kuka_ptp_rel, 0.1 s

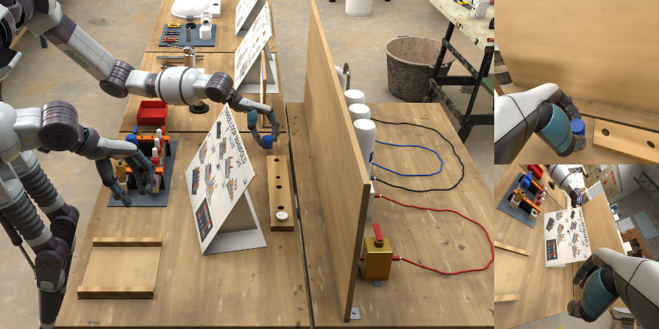R joints 107 108 -95 120 98 -47 -56, 490 -582 336, 37 -30 -88, 57 82 -3, 36, tips 21 30 153, 30 86 155, 5 87 155. L joints 43 20 -32 87 12 -58 73, 840 103 64, 27 -46 -84, -87 -49 -1, 32, tips 22 -31 153, 30 -83 154, 6 -83 155. Torso joints 542. Base. Camera 731 -1712 1185, 2 83 -56, 100 -2 1

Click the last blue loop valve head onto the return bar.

R: GRIP(36.0)
L: PTP_REL {A1 -0.33, A2 1.19, A3 0.23, A4 3.14, A5 1.36, A6 -1.83, A7 -0.97}
L: GRIP(16.4)
L: SET_thumb({thumb_x 0.0, thumb_y -1.6, thumb_z -0.9})
L: SET_index({index_x -0.8, index_y 1.9, index_z -0.6})
